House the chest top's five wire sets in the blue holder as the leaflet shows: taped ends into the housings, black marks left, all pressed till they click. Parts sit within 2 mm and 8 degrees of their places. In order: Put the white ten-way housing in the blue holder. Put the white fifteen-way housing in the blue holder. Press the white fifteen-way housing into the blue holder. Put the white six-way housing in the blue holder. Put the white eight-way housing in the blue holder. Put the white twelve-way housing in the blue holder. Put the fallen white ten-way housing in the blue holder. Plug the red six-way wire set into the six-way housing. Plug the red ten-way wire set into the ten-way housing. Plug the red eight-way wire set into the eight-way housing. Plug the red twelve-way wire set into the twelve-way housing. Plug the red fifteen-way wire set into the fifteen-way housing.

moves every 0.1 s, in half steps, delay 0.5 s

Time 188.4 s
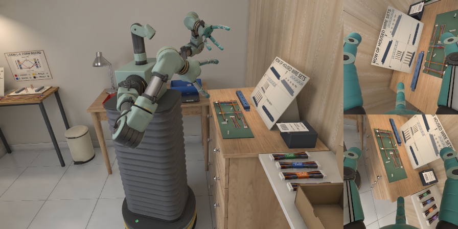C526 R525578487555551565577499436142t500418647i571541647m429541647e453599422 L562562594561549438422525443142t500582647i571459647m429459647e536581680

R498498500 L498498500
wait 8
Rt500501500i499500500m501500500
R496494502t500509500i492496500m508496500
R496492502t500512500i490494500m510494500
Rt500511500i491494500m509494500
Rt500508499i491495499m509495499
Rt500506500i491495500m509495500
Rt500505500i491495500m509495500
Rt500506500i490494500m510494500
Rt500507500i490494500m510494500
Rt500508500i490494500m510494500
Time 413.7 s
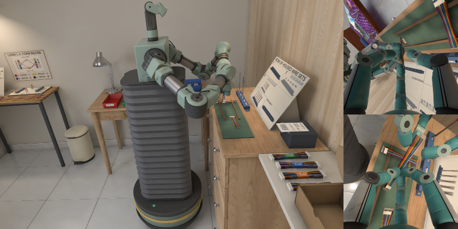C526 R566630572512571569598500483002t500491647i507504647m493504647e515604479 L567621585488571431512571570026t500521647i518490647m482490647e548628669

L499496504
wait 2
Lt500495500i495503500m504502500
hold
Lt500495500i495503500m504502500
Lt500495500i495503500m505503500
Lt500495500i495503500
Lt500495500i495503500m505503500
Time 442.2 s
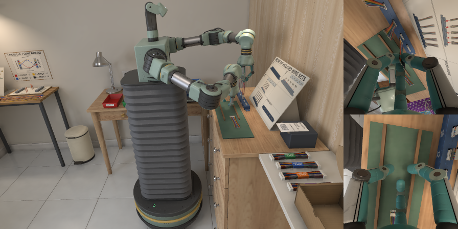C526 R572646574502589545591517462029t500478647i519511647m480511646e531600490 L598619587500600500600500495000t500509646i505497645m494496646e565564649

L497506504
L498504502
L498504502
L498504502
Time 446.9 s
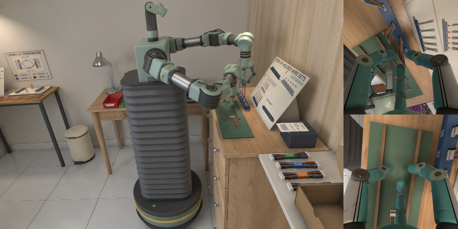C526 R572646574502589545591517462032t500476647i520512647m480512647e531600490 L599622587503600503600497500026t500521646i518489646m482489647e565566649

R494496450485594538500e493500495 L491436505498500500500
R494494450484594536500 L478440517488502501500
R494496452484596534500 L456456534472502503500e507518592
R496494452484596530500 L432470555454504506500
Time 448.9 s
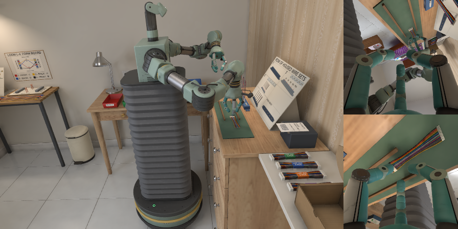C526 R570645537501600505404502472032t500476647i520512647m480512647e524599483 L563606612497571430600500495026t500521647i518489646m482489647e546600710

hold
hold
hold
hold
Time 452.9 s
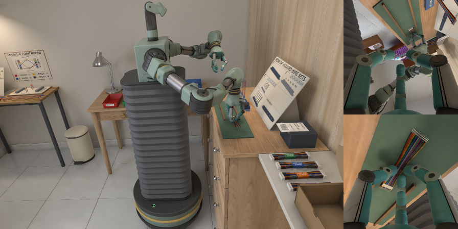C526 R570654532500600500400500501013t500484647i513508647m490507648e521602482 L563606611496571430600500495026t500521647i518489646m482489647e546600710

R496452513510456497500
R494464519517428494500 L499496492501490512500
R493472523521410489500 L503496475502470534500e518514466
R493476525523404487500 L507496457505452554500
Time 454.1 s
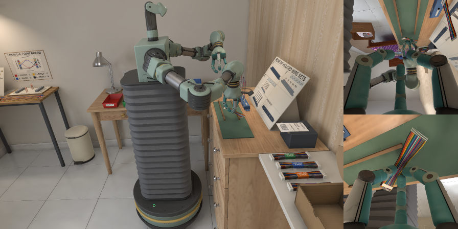C526 R569643538503598518423514438011t500483647i509507646m491507646e518595478 L565606604494571430592532524026t500521647i518489646m482489647e551602701

R492480529519408455500 L504518437509450555500
R494480529518410451500 L498532436507466537500
R494478529518412449500 L493540440
R492478529517414445500 L490536455
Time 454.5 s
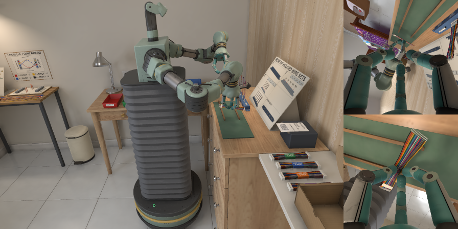C526 R568639543506595531468531411011t500483647i509507646m491507646e515595476 L567606594491571430558561555026t500521647i518489646m482489647e555604690

R492478529515416444500 L493522475
R492480529515418440500 L495510491
R494478531514420438500
R494480531514422434500
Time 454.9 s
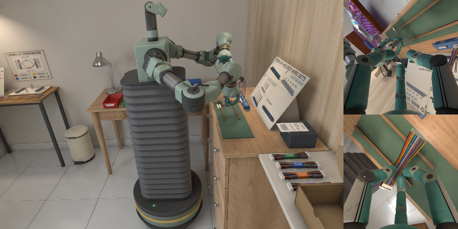C526 R567636547508589544523542412011t500483647i509507646m491507646e512595474 L568608584488571431517570569026t500521647i518489646m482489647e557607679

R494480529514424432500
R493482525513436440500
hold
R495492509504480481500
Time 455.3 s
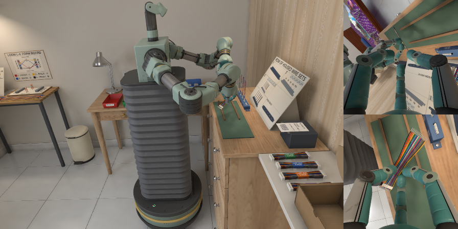C526 R566633552510582556570534438011t500483647i509507646m491507646e509596472 L567613578487571431512570570026t500521647i518489646m482489647e557611674

R497496504501494494500
hold
hold
hold
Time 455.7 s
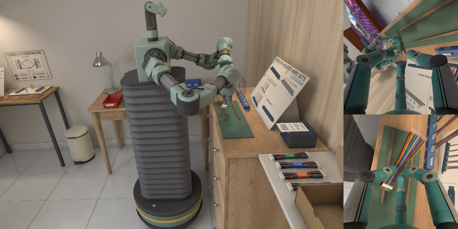C526 R566630557512573567596508475011t500483647i509507646m491507646e506597471 L567613578488571431512570570026t500521647i518489646m482489647e557611674

hold
hold
R499498504 L499496504
hold
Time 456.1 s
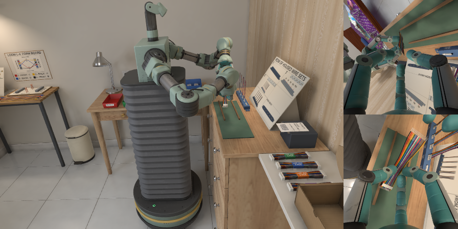C526 R565630558512571570599500483011t500483647i509507646m491507646e505598471 L567613578488571431512570570026t500521647i518489646m482489647e557611674

hold
L497498504
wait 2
R496496502 L493510491500500498500
L491522479500502496500
L488530469
L490532469
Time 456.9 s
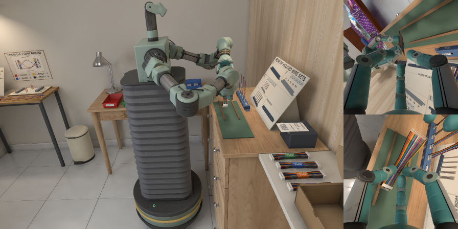C526 R565630558512571570599500483011t500483647i509507646m491507646e506598471 L567613579488571431512570570026t500521647i518489646m482489647e557611674

L490530469
L491530473
L494520481
hold
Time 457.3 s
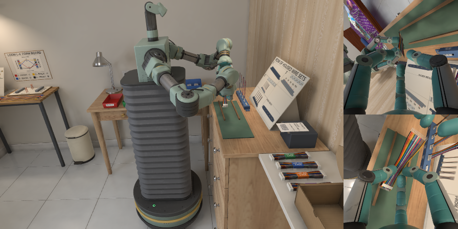C526 R565630558512571570599500483011t500483647i509507646m491507646e506598471 L567615577488571431513570570026t500521647i518489646m482489647e557612674

hold
hold
hold
Lt500494500i496503500m505503500
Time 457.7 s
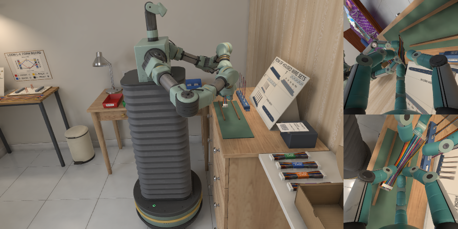C526 R565630558512571570599500483011t500483647i509507646m491507646e506598471 L566620572488571431514570570026t500521647i518489646m482489647e556615670

hold
Lt500494500m505503500
Lt500494500i496502500m505503500
Lt500494500i496502500m505503500
Lt500494500i496502500m505503500
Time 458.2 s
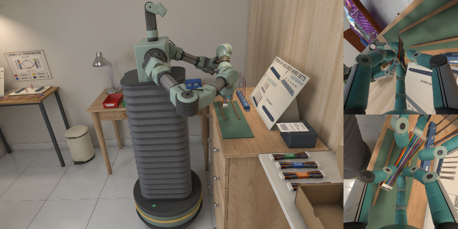C526 R565630558512571570599500483011t500483647i509507646m491507646e506598471 L566621571488571431514570570026t500521647i518489646m482489647e555616669

Lt500494500i495503500m505503500
Lt500499499m505504499
Lt500498499i499501500
Lt500492496i492505495m509506494
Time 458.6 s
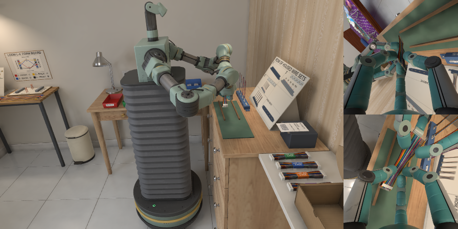C526 R565630558512571570599500483011t500483647i509507646m491507646e506598471 L565621571488571431514570570012t500513647i514492647m488493647e555616669

Lt500485492i486509490m515509489
Lt500481489i482511486m519512485
Li484511488m517513487
hold
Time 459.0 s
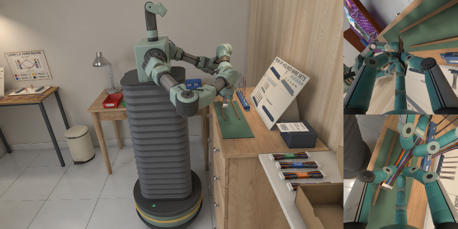C526 R565630558512571570599500483010t500483647i509507646m491507646e506598471 L566621571488571431514570570005t500510648i510494647m492494648e555616669

Li485511489
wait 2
Rt500503498i499498499m500498499 Li486512489m515514487
Rt500500499i504501500m496501500
Rt500496499i509504500m491504500
Rt500494500i510505501m489505501
Ri508504501
Rt500497500 Lm514514488
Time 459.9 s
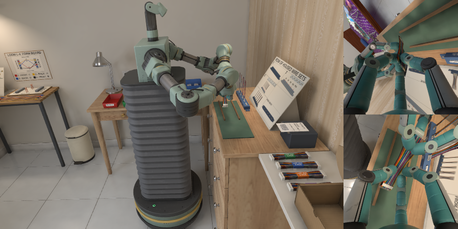C526 R565629558512571570599500483010t500483647i509506646m492507646e506598471 L565621571488571431514570570000t500507646i507495645m495495646e555616669

Ri502501500
hold
R495488495
R493472479 Li487513490m514515488
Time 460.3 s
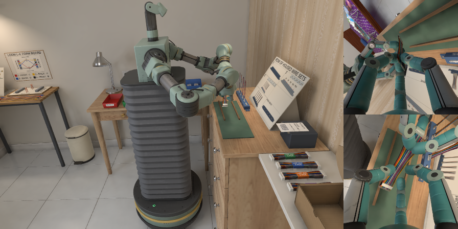C526 R565630558512571570599500483025t500479647i517510646m483510646e506598471 L565621571488571431514570570000t500508646i507495645m495495646e555616669

R490456465
R489448457
R487454463 L504494503505510489500
L517492504515528472500
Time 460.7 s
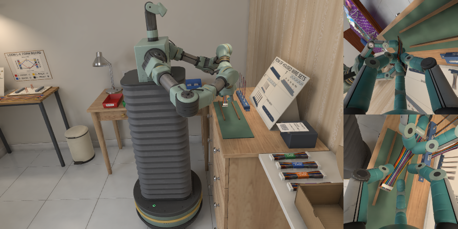C526 R565630558512571570599500483030t500477646i520511647m481512647e506598471 L565621571488571431514570570000t500508646i507495645m495495646e555616669

L531488506525546457500m513516489
R498494500 L539486507532558450500
L543486509534564449500
L543486509536568451500
